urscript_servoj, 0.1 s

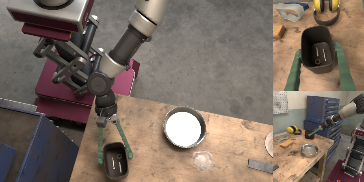R joints 7 77 -57 118 161 44 79, 391 -522 61, 30 -71 -63, -92 -38 -1, 80. Torso joints 321. Camera 484 -634 932, -8 38 -92, 98 21 0
servoj([0.1287, 1.3465, -0.9979, 2.0559, 2.8091, 0.7730, 1.3763])
rq_move(41)
set_torso([0.321])

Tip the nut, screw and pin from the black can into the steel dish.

servoj([0.1289, 1.3461, -0.9980, 2.0561, 2.8081, 0.7732, 1.3766])
rq_move(66)
